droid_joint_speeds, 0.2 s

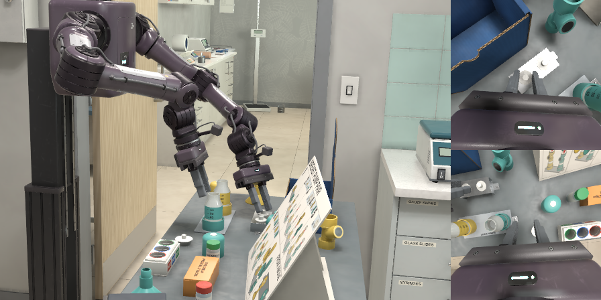R joints 62 67 -83 122 -65 -35 -41, 429 -247 1003, 34 -1 -94, -5 -100 0, 34. L joints 52 16 -80 71 -37 -31 -105, 567 -56 907, 39 -34 -85, -65 -76 0, 26. Torso joints 891. Base. Camera 750 -1809 1471, -16 96 -22, 98 18 3

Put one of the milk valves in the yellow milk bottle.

[0.00, 0.00, 0.00, 0.00, 0.00, 0.00, 0.00, 0.69, 0.00, 0.00, 0.00, 0.00, 0.00, 0.00, 0.00, 0.92, 0.000, 0.000, 0.000, 0.00]
